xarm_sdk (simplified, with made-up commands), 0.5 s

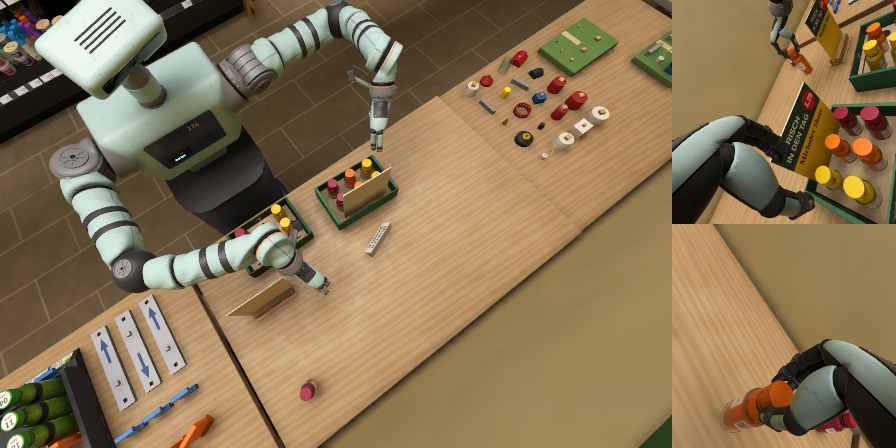R 594 73 172, 0 0 -100, 96 27 0, 23, tips 13 20 105, 18 55 106, 3 56 105. L 380 421 242, 0 0 -100, -81 58 0, 45, tips 12 -10 104, 17 -68 106, 4 -68 105. Base. Camera 743 86 956, -30 14 -95, 58 81 -6
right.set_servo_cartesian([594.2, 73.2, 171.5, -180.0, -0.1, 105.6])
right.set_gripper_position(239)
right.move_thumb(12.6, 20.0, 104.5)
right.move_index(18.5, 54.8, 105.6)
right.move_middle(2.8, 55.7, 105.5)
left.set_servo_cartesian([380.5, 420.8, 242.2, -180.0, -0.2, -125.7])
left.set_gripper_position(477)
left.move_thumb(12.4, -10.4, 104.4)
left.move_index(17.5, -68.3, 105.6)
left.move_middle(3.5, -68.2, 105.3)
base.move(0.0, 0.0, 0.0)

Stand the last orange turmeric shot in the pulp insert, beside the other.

right.set_servo_cartesian([517.4, 58.0, 231.4, -180.3, -0.2, 139.2])
right.set_gripper_position(85)
right.move_thumb(13.8, 37.0, 100.4)
right.move_index(17.6, 43.4, 102.3)
right.move_middle(3.2, 49.0, 103.3)
left.set_servo_cartesian([380.3, 420.9, 242.1, -180.0, -0.1, -125.7])
left.set_gripper_position(479)
left.move_thumb(12.2, -10.5, 104.4)
left.move_index(17.5, -68.5, 105.7)
left.move_middle(3.6, -68.6, 105.2)
base.move(0.0, 0.1, 0.0)
